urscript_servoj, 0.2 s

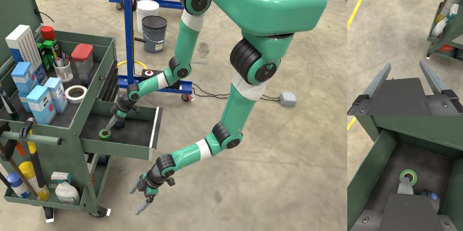R joints 5 -2 70 6 -34 -1, 361 -217 861, 56 1 -83, -12 -99 -10, 0. L joints 0 -7 80 0 -45 0, 329 200 870, 48 0 -88, 0 -100 0, 80. Torso joints 491. Base. Camera 420 646 1853, -29 -62 -72, -94 34 9
servoj([0.0912, -0.0409, 1.2184, 0.1134, -0.5879, -0.0129]) # right
rq_move(255) # right
servoj([0.0007, -0.1191, 1.3985, 0.0007, -0.7788, -0.0012]) # left
rq_move(0) # left
set_torso([0.491])
set_base([0.000, 0.000, 0.0000])

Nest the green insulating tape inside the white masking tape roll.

servoj([0.0726, 0.0188, 1.1499, -0.0060, -0.6626, 0.0062]) # right
servoj([0.0004, -0.1188, 1.3984, 0.0003, -0.7797, -0.0007]) # left
